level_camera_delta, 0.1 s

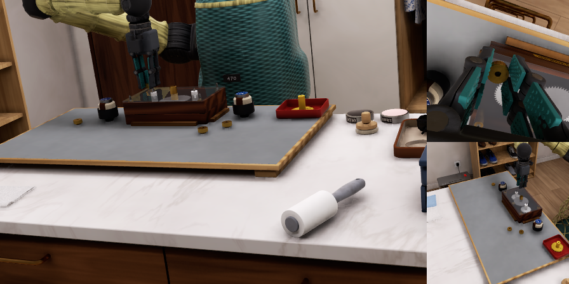R -243 416 2042, 0 100 -1, 91 0 -40, 22. Camera 540, -4 29 96, 99 13 0

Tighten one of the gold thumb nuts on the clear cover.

R499500500500553500490
